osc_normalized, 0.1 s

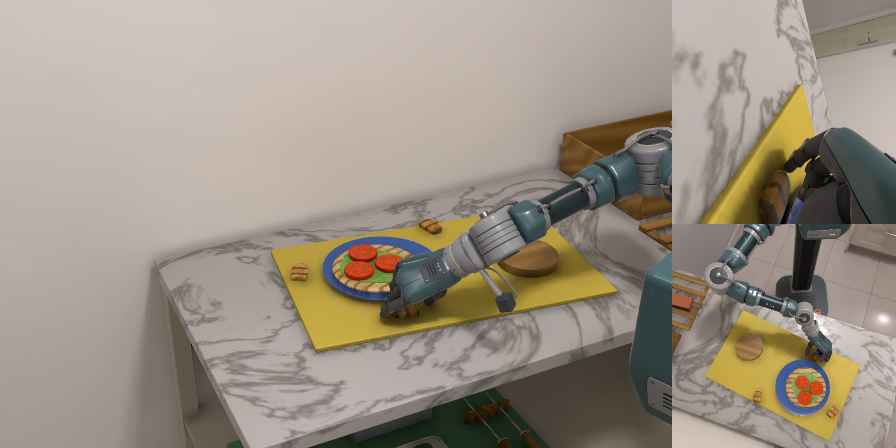R 574 -20 23, 54 -21 -82, 37 93 1, 49, tips 13 3 124, 15 90 126, 7 44 74, -10 40 66, -21 39 59. Base. Camera -252 973 920, 62 -61 -49, -71 -70 -1

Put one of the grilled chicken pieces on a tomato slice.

[0.000, 0.000, 0.000, 0.000, 0.000, 0.000, 0.27, -0.001, 0.037, 0.000, -0.001, -0.032, 0.000, 0.000, 0.000, -0.012, 0.001, -0.001, -0.016, 0.000, 0.000, -0.013, 0.000, 0.000, 0.000]
